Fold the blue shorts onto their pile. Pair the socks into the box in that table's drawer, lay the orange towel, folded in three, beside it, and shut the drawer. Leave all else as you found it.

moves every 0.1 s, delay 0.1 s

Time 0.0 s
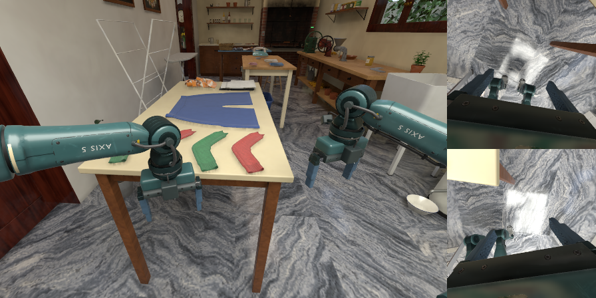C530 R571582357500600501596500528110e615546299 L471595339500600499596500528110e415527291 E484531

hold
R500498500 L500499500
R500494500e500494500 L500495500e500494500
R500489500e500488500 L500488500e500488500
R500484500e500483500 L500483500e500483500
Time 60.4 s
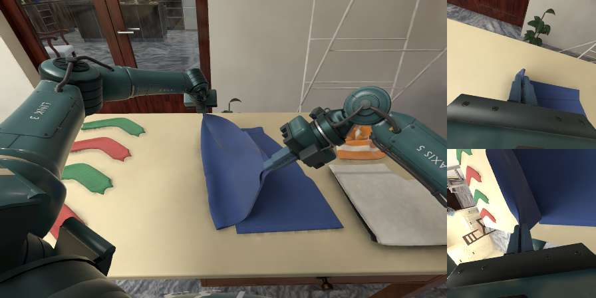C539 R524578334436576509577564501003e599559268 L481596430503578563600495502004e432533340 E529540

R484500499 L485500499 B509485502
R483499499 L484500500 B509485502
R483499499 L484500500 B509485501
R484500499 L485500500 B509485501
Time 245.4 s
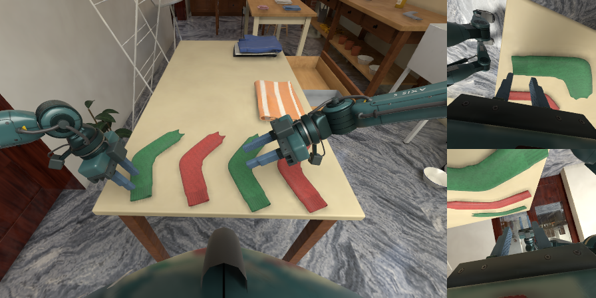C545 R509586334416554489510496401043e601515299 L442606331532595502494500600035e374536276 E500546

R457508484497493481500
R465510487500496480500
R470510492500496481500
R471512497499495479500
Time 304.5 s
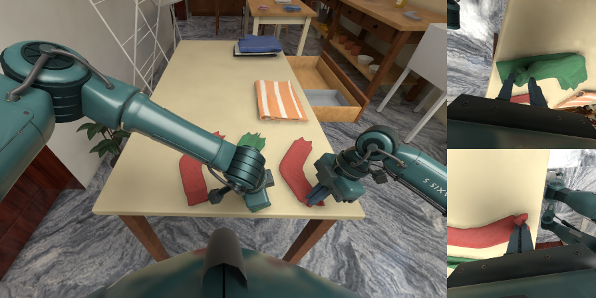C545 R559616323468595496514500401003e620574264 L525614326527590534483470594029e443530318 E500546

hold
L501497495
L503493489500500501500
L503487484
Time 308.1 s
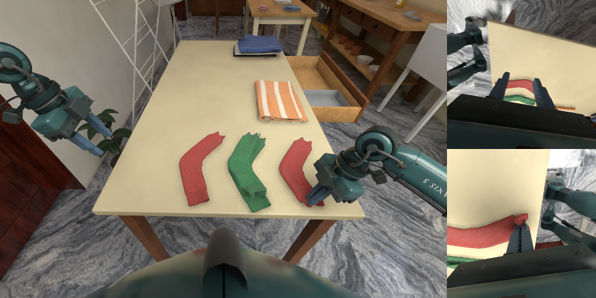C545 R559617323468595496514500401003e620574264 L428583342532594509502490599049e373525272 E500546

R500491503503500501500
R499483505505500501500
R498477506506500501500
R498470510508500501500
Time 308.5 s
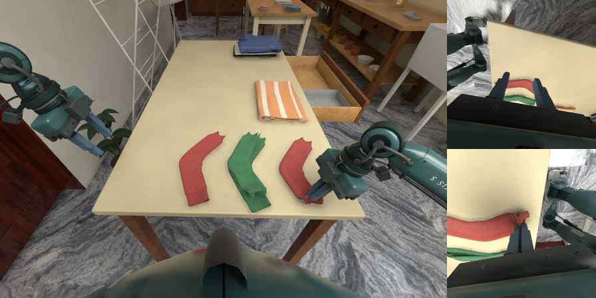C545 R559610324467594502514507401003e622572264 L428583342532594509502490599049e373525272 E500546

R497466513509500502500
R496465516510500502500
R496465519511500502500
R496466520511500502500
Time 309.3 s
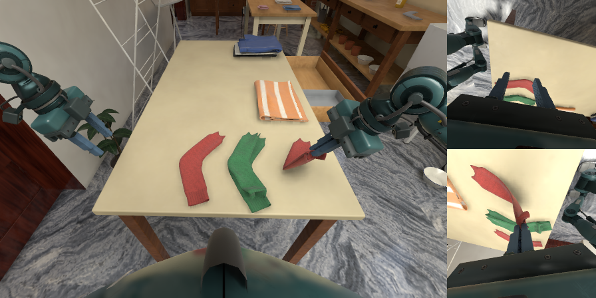C545 R556583339463589527513534407003e621567271 L428583342532594509502490599049e373525272 E500546

R497471527510500502500
R497471529509501501500
R496472531509501501500
R496473532509500502500
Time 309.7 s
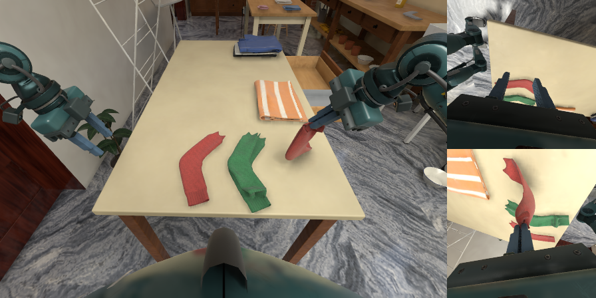C545 R555570350462584539512546412003e617565278 L428583342532594509502490599049e373525272 E500546

R496474533510500502500
R496476533510500501500
R495480532509500501500
R493484531508500501500
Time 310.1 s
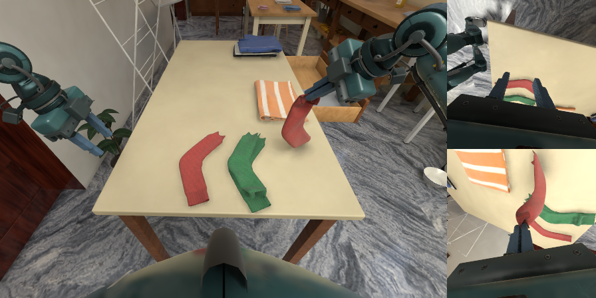C545 R553560364460577550512558419003e612562287 L428583342532594509502490599049e373525272 E500546

R491487531508501501500
R487489531506501501500e480498519
R482491530504500501500
R475493530503500501500
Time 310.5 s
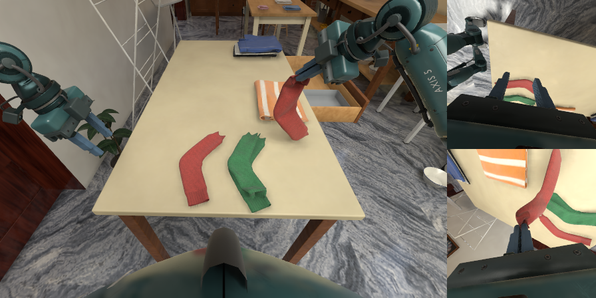C545 R547554379459571557510565425003e603560297 L428583342532594509502490599049e373525272 E500546

R471494529503500500500
R467495527503500500500
R465495526504501501500
R465497522
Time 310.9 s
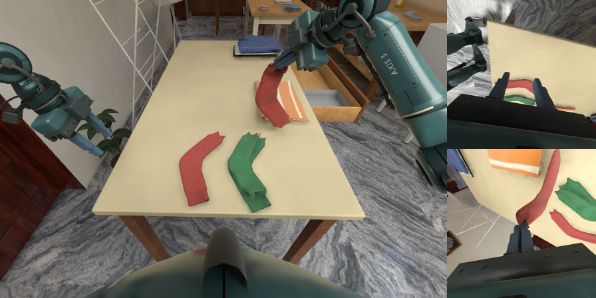C545 R534551391459569560510568428003e591557306 L428583342532594509502490599049e373525272 E500546

R466499517502500500500
R466501514502500500500
R466503513
R464506511
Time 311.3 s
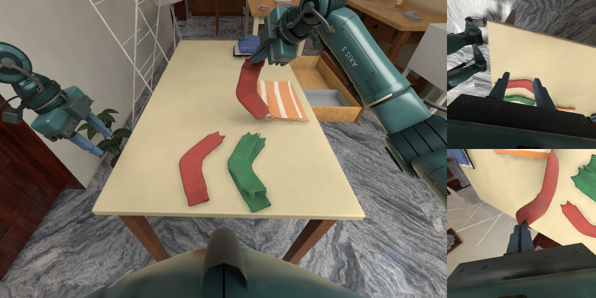C545 R519552398459568561510570429003e579554311 L428583342532594509502490599049e373525272 E500546

R463507509e470498508
R466507507e472501505
R471507505
R479506503
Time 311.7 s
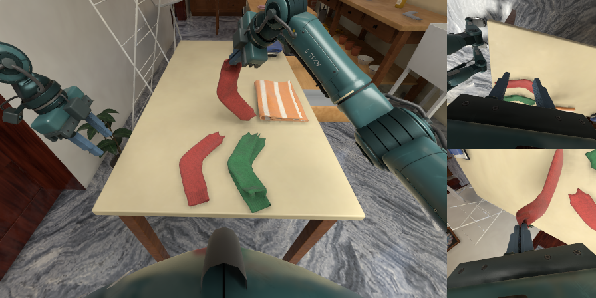C545 R505555401459567561510570429003e568553314 L428583342532594509502490599049e373525272 E500546

R485504501
R492502500
hold
hold
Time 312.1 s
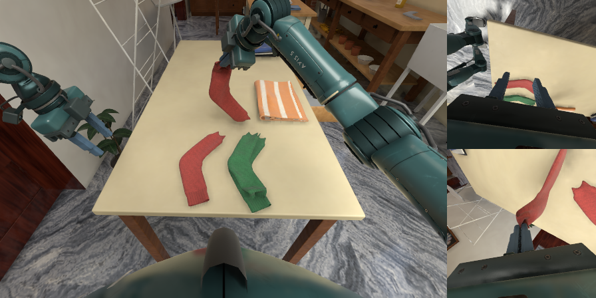C545 R501556402459567561510570429003e565553314 L428583342532594509502490599049e373525272 E500546

hold
hold
hold
hold
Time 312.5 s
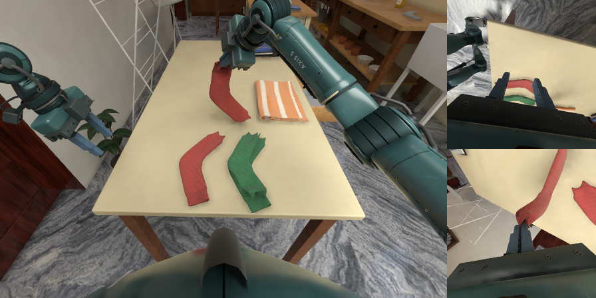C545 R501556402459567561510570429003e565553314 L428583342532594509502490599049e373525272 E500546

hold
hold
hold
hold
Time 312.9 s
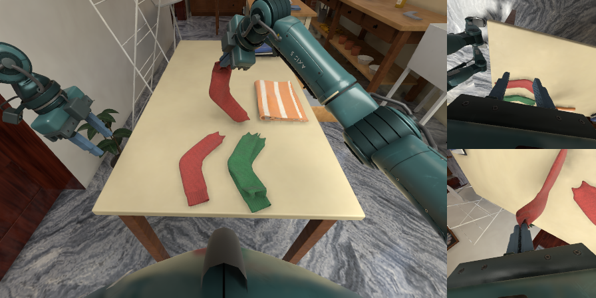C545 R501556402459567561510570429003e565553314 L428583342532594509502490599049e373525272 E500546

hold
hold
hold
hold
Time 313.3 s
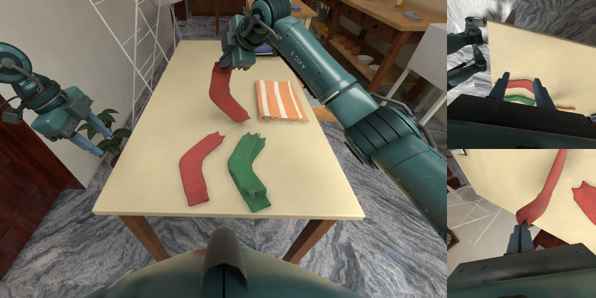C545 R501556402459567561510570429003e565553314 L428583342532594509502490599049e373525272 E500546

hold
R495500501
R490500501
R485500501500499500500
R482500501
R478502501500499500500
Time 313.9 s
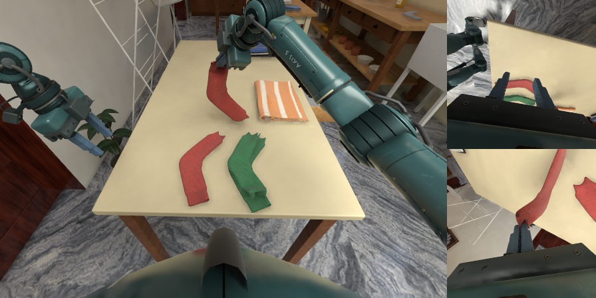C545 R496556402458567561510570429003e561551315 L428583342532594509502490599049e373525272 E500546

R475503501
R476503501501499500500
R478503500
R481506495
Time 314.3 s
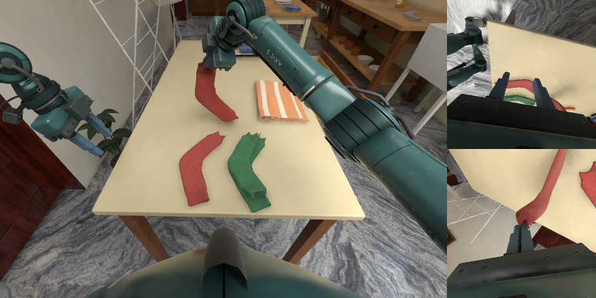C545 R487557403458567561511570430003e553549315 L428583342532594509502490599049e373525272 E500546

R482509489
R485512484
R488514480499499500500
R492514478
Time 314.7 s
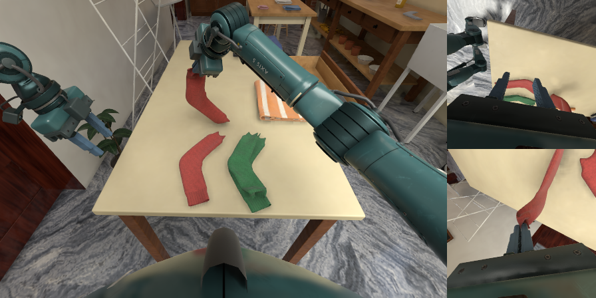C545 R480560399458567561511571430003e552552315 L428583342532594509502490599049e373525272 E500546

R494513479498500500500
R495513478498500500500e505517495
R496513477498500500500
R498513478498500500500
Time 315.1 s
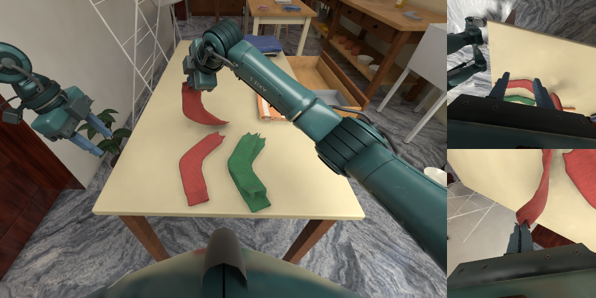C545 R477567388457569559511569428003e555560312 L428583342532594509502490599049e373525272 E500546

R498513478498500499500
R498513478497500499500
R498513478496499500500
R499515478496499500500
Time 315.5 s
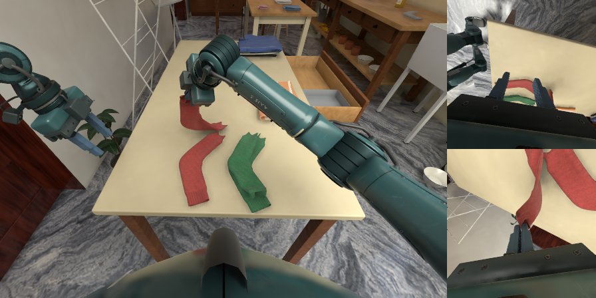C545 R476573379458571557512566426003e558565311 L428583342532594509502490599049e373525272 E500546

R499514479496500499500
R499514479496500499500
R499513479496500499500
R500513482496500499500e501511494
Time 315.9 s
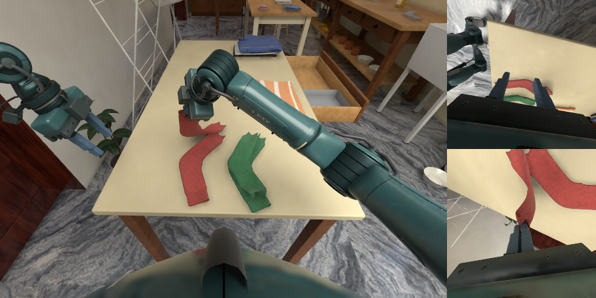C545 R475579370458574552513562422003e560570309 L428583342532594509502490599049e373525272 E500546

R500510485
R499508488498500500500
R500506492498500500500
R500503496
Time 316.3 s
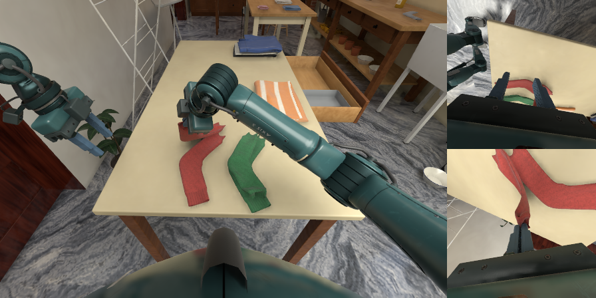C545 R475583364459576550513559420003e560573307 L428584342532594509502490599049e373525272 E500546

hold
hold
R501501497499500499500
R502503493
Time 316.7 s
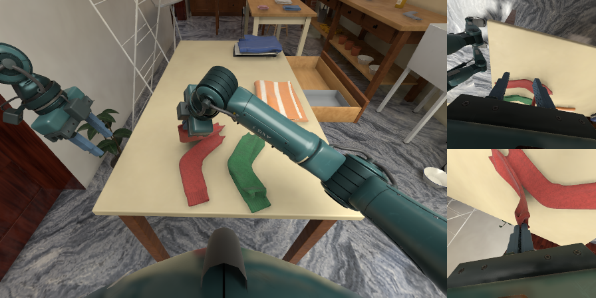C545 R475584363459577548513557419003e560573307 L428584342532594509502490599049e373525272 E500546

R503505489498500499500
R503507486496500499500
R503509482495500499500
R504511479495500499500
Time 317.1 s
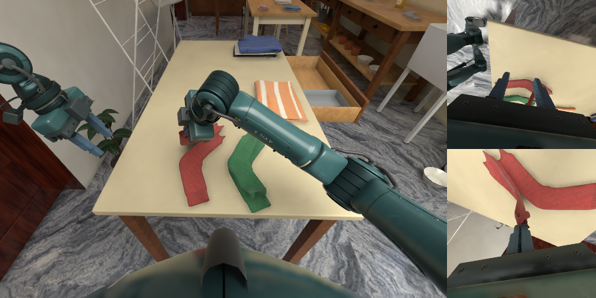C545 R477586357460580545514554417003e562575306 L428584342532594509502490599049e373525272 E500546

R505513478494500499500
R505514479494500499500
R504515479493500499500
R504516480491501498500e500511493
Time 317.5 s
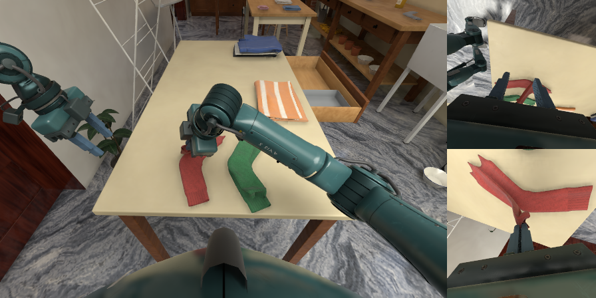C545 R478592349461583539514547413003e564578304 L428584342532594509502490599049e373525272 E500546

R504517481491501498500
R503518482491501499500
R504519482491501499500
R504519483490500498500
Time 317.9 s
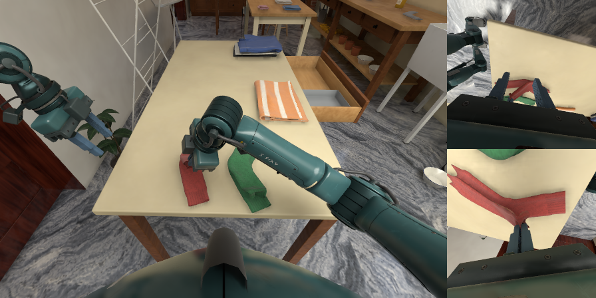C545 R480600340463589527513534407003e564583300 L428583342532594509502490599049e373525272 E500546

R504519483489501498500
R503519484488501498500
R503518487489501498500
R503515490490501499500
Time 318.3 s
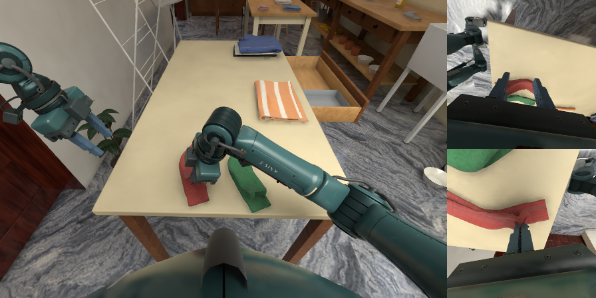C545 R481608334466593513513518403003e564586298 L428583342532594509502490599049e373525272 E500546

R502511492492501499500
R502508494495501499500
R501504497497500500500
R500501499499500500500
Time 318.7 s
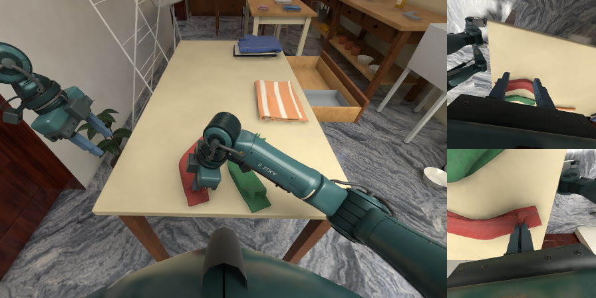C545 R482611331467594506512510401003e564587297 L428583342532594509502490599049e373525272 E500546

hold
hold
R499503500497498500500
R498507499494497500500
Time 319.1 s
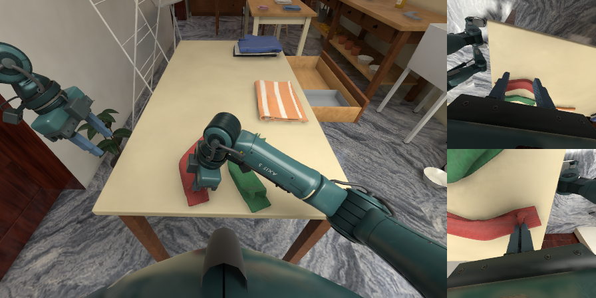C545 R482612331467594504513508401003e563587297 L428583342532594509502490599049e373525272 E500546

R498509499493496499500
R498508499494496499500
R499505499
hold
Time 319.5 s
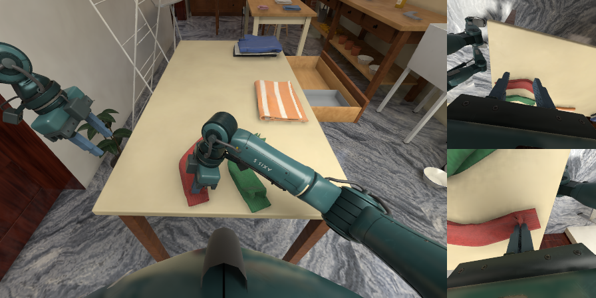C545 R481615331468595494518500402003e561586298 L428583342532594509502490599049e373525272 E500546

hold
hold
R500501499500500500510
R500501497500500500515
R501501496
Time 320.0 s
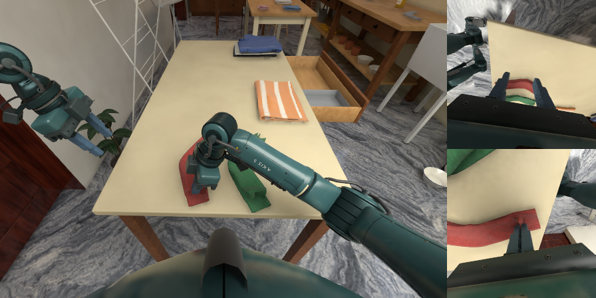C545 R481615330468595495518501402011e562587297 L428583342532594509502490599049e373525272 E500546

R501500496499500499512
R501500496
R500500496500500500510
R501501496e500505496
